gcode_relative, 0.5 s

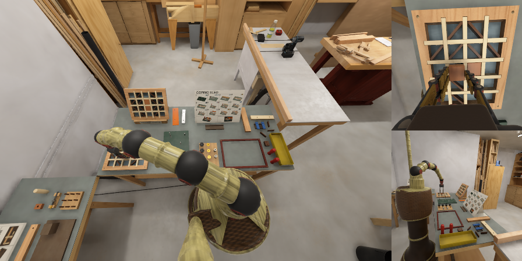R 498 639 927, 0 0 -100, 98 -18 0, 44. Base. Camera 43 188 1890, 48 -11 -87, -22 -98 1

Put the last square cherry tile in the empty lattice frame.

G91 G1 X-0.8 Y0.2 Z-17.4 A-0.2 B0.1 C0.0 S34.7
